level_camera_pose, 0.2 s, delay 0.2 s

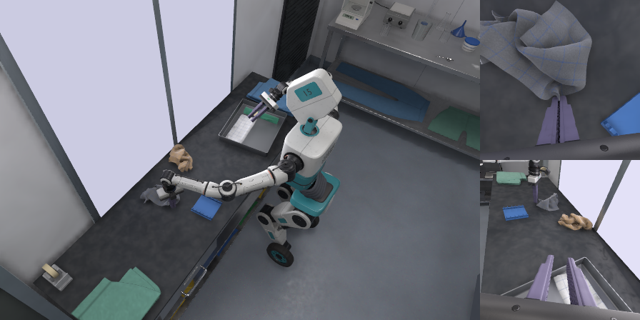R 147 1417 1461, -70 57 -43, -52 0 85, 26. L -279 1614 958, 0 100 0, 87 0 48, 2. Base. Camera 1639, 4 78 62, 100 -6 0
R537854615430557457448500585026 L430903490500600500587500548002 B500500500

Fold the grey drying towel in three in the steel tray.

L430893491497600503587501550002
